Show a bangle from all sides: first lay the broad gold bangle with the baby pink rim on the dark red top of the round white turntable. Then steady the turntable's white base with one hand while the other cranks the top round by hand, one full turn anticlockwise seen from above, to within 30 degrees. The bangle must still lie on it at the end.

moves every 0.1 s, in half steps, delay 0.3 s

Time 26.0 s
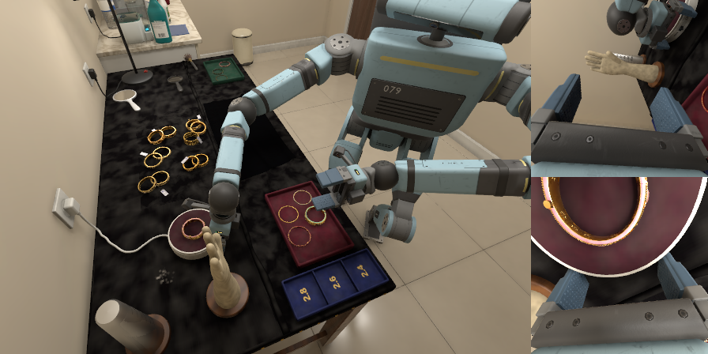C548 R468675348483599501506500600094e483635447 L535629349404505472503600508094e671595336

R447500511500490500500
R454500510500492500500
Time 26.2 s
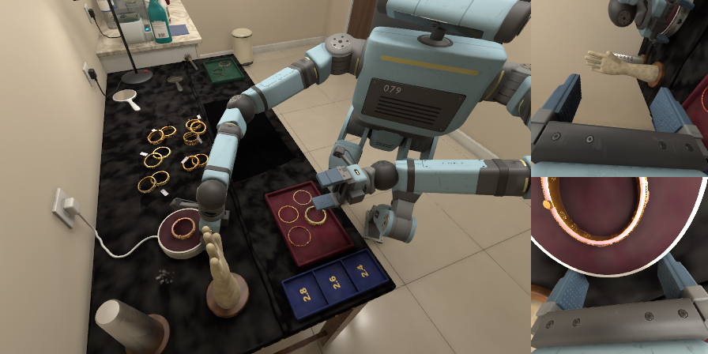C548 R460675350483599500500500600094e482633449 L535628349404505472503600508094e671595336

R463500508499494502500
R473498507499496502500
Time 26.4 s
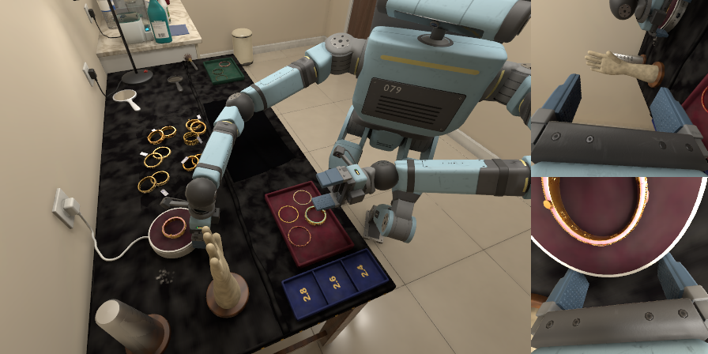C548 R454675351483599499496500600094e481632450 L535629349404505472503600508094e671595336

R500484507499496502500
R526466506500496504500
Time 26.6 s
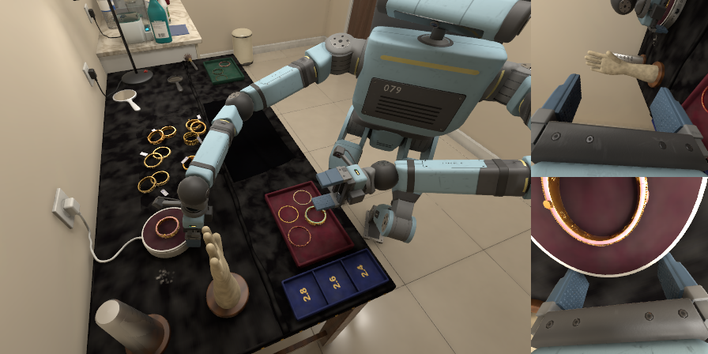C548 R449675352483599499493500600094e480631450 L535629349404505472503600508094e671595336

R541448513498492511500
R544436519497488517500
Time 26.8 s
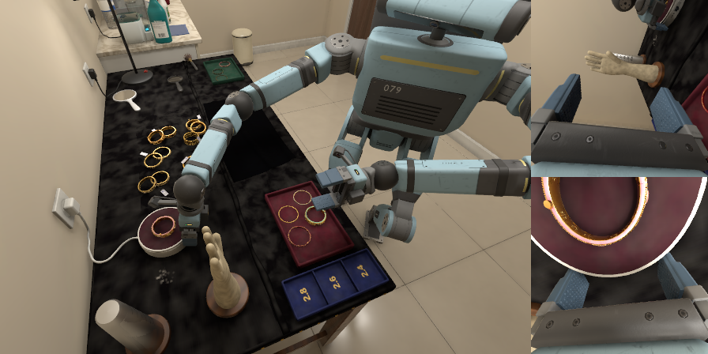C548 R448673353483598498491500600094e480630452 L535629349404505472503600508094e671595336

R542430523495486520500
R542430523495486520500
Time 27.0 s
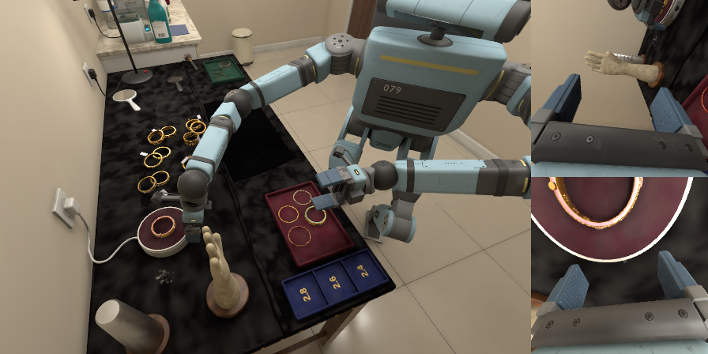C548 R451670354480598497489500599094e479630453 L535629350404505472503600508094e671595336

R539436521499486518500
R534444518498488515500
